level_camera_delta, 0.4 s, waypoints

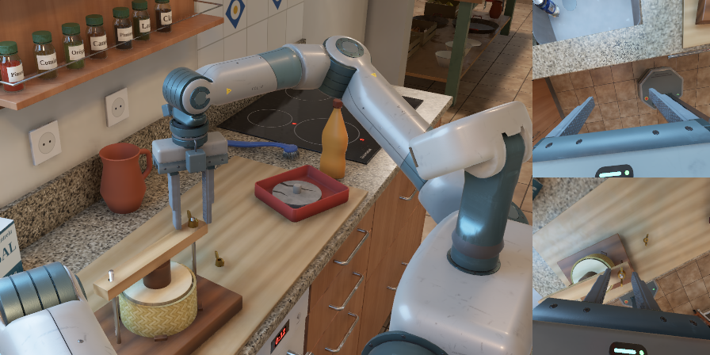R -125 664 1054, 0 100 0, 92 0 39, 48. L -186 627 433, 0 100 0, 50 0 87, 128. Base. Camera 1779, 1 48 88, 100 -2 0

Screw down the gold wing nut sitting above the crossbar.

R500500500500502499452 L500500500500500500500 B500500500
